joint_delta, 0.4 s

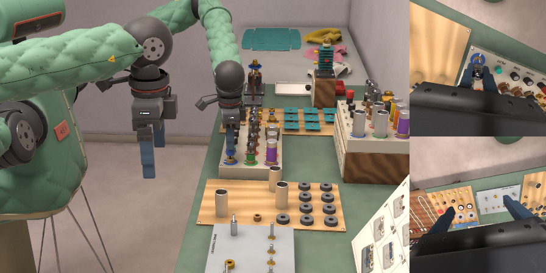R joints 15 118 5 116 124 -96 25, 508 -539 347, 0 0 -100, 0 100 0, 110. L joints 114 33 -108 119 -75 77 -93, 624 30 95, 0 0 -100, -10 99 0, 22. Torso joints 489. Base. Camera 676 -1409 793, -8 90 -42, 100 7 -3

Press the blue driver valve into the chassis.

L492500496502490495503478 B500500500
